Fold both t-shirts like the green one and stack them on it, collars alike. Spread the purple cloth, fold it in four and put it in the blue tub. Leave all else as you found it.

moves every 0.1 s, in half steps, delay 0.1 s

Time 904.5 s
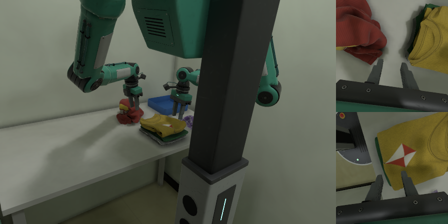C523 R520618522490599493442500582040e608566483 L464622546512599512572500430038e433556451

R455454572499512504500e437522548 L477466493500470500500
R453458572498512502500e429520549 L477468493498470500500
R451464573498514502500 L479470493498470500500
R449470575500514502500 L479472493498468500500
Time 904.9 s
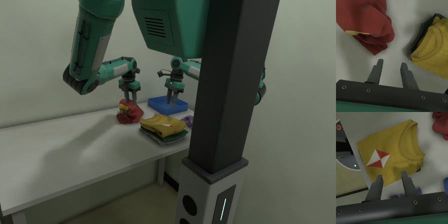C523 R509607540486599491451500587040e592571496 L458615545508599514587500451038e430557447

R451472575502514502500 L479474493498468500500
R449472577502516502500 L477476495500468502500
R449474577504516500500e426498551 L477476497500468502500
R449476575504516500500 L477476497498466500500
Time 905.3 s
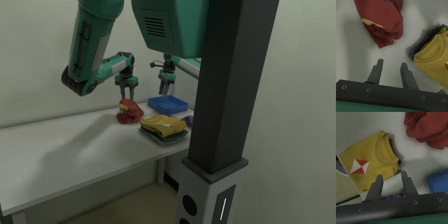C523 R499602555484598493460500591040e581571505 L454610544505599515595500470038e430558446

R447478577506518501500 L479476496498466498500
R445478579508518501500 L479478496498468500500
R445480577508518499500 L480480498498468500500
R445482577508518499500 L480480498498466500500
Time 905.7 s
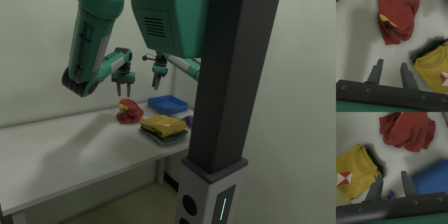C523 R487598572483599499472496596040e567569516 L450605544501599514600500495038e431558446

R445484579508518499500e427472547 L478482499498464500500
R444484582510520497500e425468546 L478482499498466500500
R445488577510518497500e429464545 L480486498498468500500
R450492569510516497500 L482488500498470498500
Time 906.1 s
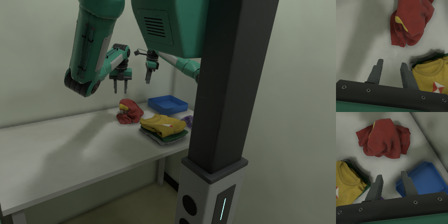C523 R475594590485599506485492599040e551563526 L445602544498599512598500521038e432558446

R460494553508514497500 L488490499498476498500
R473496540506512497500 L492492499498482500500
R486498520 L496494499
L498496498
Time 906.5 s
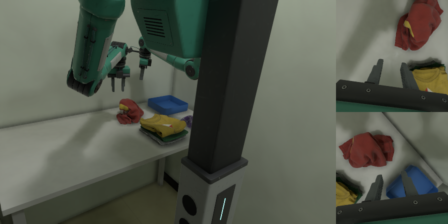C523 R465593604489599512496487599040e540556534 L442600545496599510592500539038e434558448

R502496498502500500500
hold
R500498498
R500506498e494506501 L500506498e496504502
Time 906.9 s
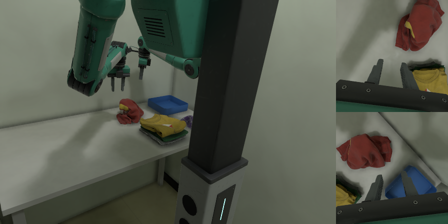C523 R466593604489599513496486599040e540556534 L441600545496599510592500539038e434558448

R500520496e494520501 L500520498e496518502
R500534496e496534502 L500536496e498534502
R500546498e496540502 L501546496e500542502
R502550498e496542502 L502552498e502542502
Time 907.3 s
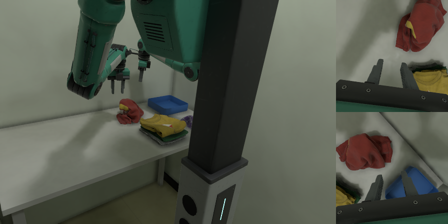C523 R465598604489599513496486599040e540560534 L441604545496599510592500539038e433562448

R502544498e496540502 L500546498e500540504
R502540498e496538502 L500540498e500540504
R500538498e496538502 L500536498e500540504
R500540496e496540502 L502540498e500540504
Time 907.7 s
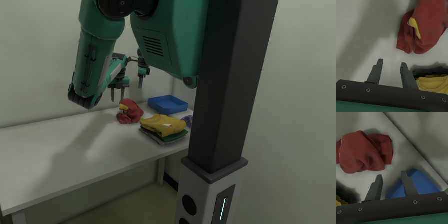C523 R465610604489599513496486599040e540572533 L441616545496599510592500539038e434574448

R500540496e496540502 L500542498e498540502
R502540498e496540502 L500540498e498540502
R502532498e496538502 L500532498e499538504
R500522498e495532505 L501522496e499534504
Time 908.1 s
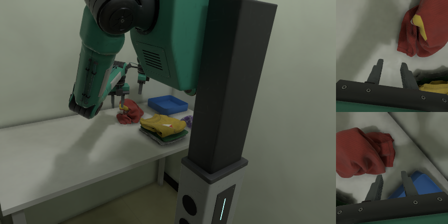C523 R465618604489599513496486599040e540579533 L441624545496599510592500539038e434581448

hold
L500500498
hold
hold
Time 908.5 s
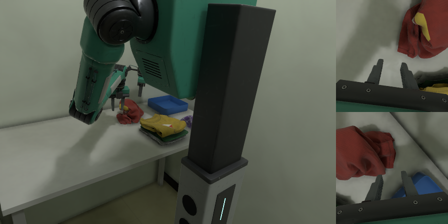C523 R465621604489599513496486599040e539583534 L441627545496599510592500539038e433586448

hold
R494506501498504502500 L503506506500498500500
R487514506495508507497 L504514514
R481522508491512509500 L504522520
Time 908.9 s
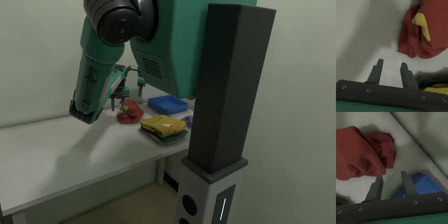C523 R464622604488599512498487599039e538583534 L442628546496599509592500540038e434585449

R477528511489514511500 L507526525498500500500
R477534509489512511500 L507530525
R477538509489510509500 L507532523
R483542508491506507500 L506534519500500498500
